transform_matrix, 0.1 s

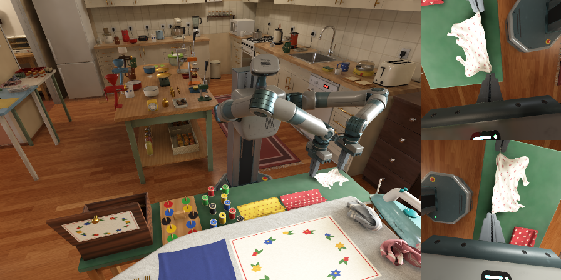R 506 96 830, 1 1 -100, 100 -2 1, 2. L 507 272 830, 0 -1 -100, -100 2 0, 2. Base. Camera 1226 -654 1633, -81 23 -54, 29 96 -3
right matrix: 0.016 1.000 0.007 0.506 1.000 -0.016 0.006 0.096 0.007 0.007 -1.000 0.830; gripper: 0.002
left matrix: -0.019 -1.000 0.001 0.507 -1.000 0.019 -0.013 0.272 0.013 -0.001 -1.000 0.830; gripper: 0.002
base: 0.000 0.000 0.000

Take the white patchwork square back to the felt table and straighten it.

right matrix: 0.016 1.000 0.018 0.510 1.000 -0.016 0.005 0.096 0.005 0.018 -1.000 0.873; gripper: 0.001
left matrix: -0.010 -1.000 0.019 0.512 -1.000 0.010 -0.009 0.271 0.009 -0.019 -1.000 0.872; gripper: 0.000
